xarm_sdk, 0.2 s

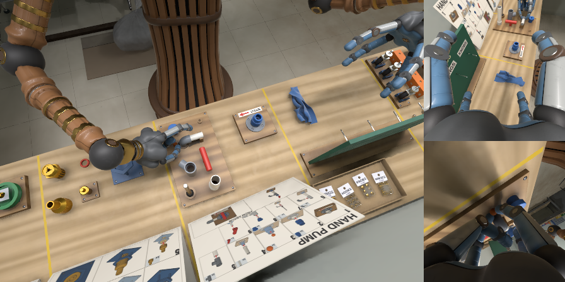R 590 -75 34, -31 52 -80, -40 69 60, 36, tips 0 34 122, 15 0 181, 0 89 179, -15 0 181. L 501 540 280, 44 -68 -59, -43 -73 53, 195, tips 0 110 179, 110 0 179, 0 -110 179, -110 0 179. Camera 855 15 816, -32 6 -95, 11 99 3
right.set_servo_cartesian([590.1, -75.5, 33.6, 142.8, -0.1, -149.7])
right.set_gripper_position(155)
right.move_thumb(0.0, 34.2, 121.7)
right.move_index(15.5, 0.1, 181.4)
right.move_middle(0.2, 89.5, 178.8)
right.move_ring(-14.8, -0.1, 181.3)
left.set_servo_cartesian([500.9, 540.1, 279.6, 138.1, -38.0, -1.5])
left.set_gripper_position(850)
left.move_thumb(0.0, 109.7, 178.8)
left.move_index(109.9, 0.0, 178.8)
left.move_middle(0.0, -109.8, 178.8)
left.move_ring(-109.8, 0.0, 178.8)

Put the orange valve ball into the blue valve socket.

right.set_servo_cartesian([591.7, -78.2, 39.9, 142.9, -0.2, -149.7])
right.set_gripper_position(157)
right.move_thumb(0.0, 34.2, 121.3)
right.move_index(2.9, -1.5, 175.1)
right.move_middle(0.2, 89.8, 179.1)
right.move_ring(-3.7, -2.4, 175.6)
left.set_servo_cartesian([500.9, 540.0, 279.7, 138.1, -37.9, -1.5])
